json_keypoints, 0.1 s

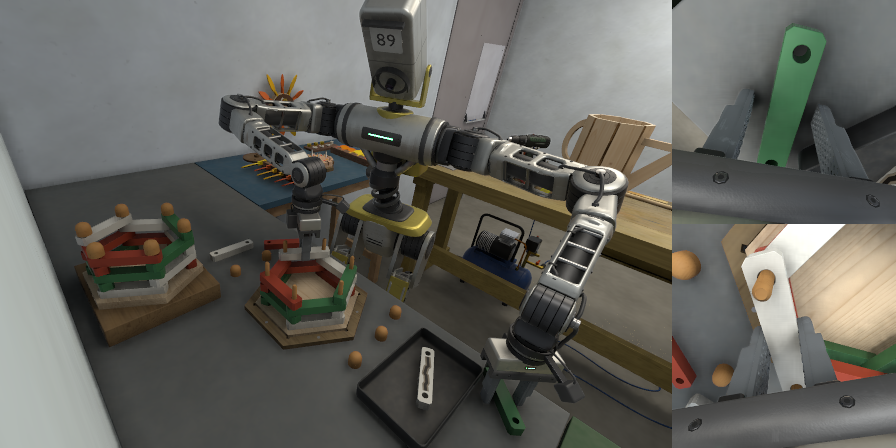R 393 -34 88, 0 0 -100, 69 72 0, 24. L 445 460 14, 0 0 -100, 52 -86 0, 50. Base. Camera 956 367 553, -76 -43 -48, -53 84 9
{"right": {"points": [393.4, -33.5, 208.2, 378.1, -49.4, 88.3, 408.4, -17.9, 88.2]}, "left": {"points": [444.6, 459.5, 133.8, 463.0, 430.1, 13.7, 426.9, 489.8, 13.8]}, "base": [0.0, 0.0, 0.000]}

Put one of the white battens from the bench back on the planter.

{"right": {"points": [393.6, -33.6, 208.2, 369.1, -58.8, 88.3, 417.5, -8.5, 88.1]}, "left": {"points": [444.7, 459.5, 133.8, 452.7, 447.2, 13.8, 437.3, 472.7, 13.9]}, "base": [-0.1, 0.0, 0.000]}
